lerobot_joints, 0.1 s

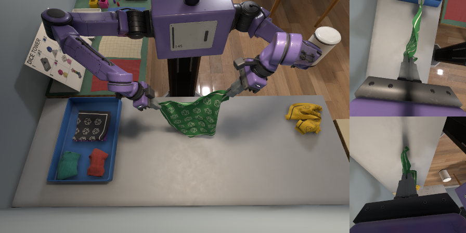R joints 145 67 42 123 -29 -73 -29, 416 -178 1077, 1 49 -87, -100 1 0, 2. L joints 85 41 129 106 61 126 -71, 452 94 1198, 3 -43 -90, -99 8 -7, 2. Torso joints 779. Base. Camera 784 -129 1757, -42 3 -91, 9 100 -1
{"right_j1.pos": 144.6, "right_j2.pos": 66.6, "right_j3.pos": 41.9, "right_j4.pos": 123.1, "right_j5.pos": -29.4, "right_j6.pos": -73.4, "right_j7.pos": -28.8, "right_grip.pos": 2, "left_j1.pos": 84.6, "left_j2.pos": 40.8, "left_j3.pos": 129.0, "left_j4.pos": 105.5, "left_j5.pos": 60.7, "left_j6.pos": 125.8, "left_j7.pos": -70.9, "left_grip.pos": 2, "t1.pos": 778.6, "forward.pos": 0.0, "left.pos": 0.0, "turn_left.pos": 0.0}

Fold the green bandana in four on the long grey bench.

{"right_j1.pos": 155.3, "right_j2.pos": 61.6, "right_j3.pos": 41.4, "right_j4.pos": 124.3, "right_j5.pos": -24.8, "right_j6.pos": -84.5, "right_j7.pos": -14.3, "right_grip.pos": 4, "left_j1.pos": 83.0, "left_j2.pos": 44.1, "left_j3.pos": 129.2, "left_j4.pos": 108.5, "left_j5.pos": 65.1, "left_j6.pos": 124.1, "left_j7.pos": -70.4, "left_grip.pos": 2, "t1.pos": 778.1, "forward.pos": 0.0, "left.pos": 0.0, "turn_left.pos": 0.0}
